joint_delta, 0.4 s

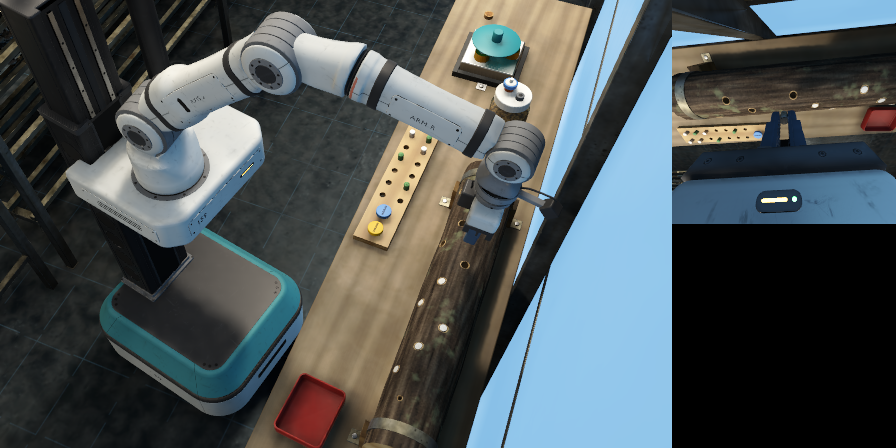R joints -8 42 60 0 84 -3, 697 88 210, -10 -1 -99, 19 -98 -1, 11. Torso joints 478. Base. Camera 839 -567 1161, -30 47 -83, 84 54 0

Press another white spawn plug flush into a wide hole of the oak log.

R515527471497501485489 B500500500
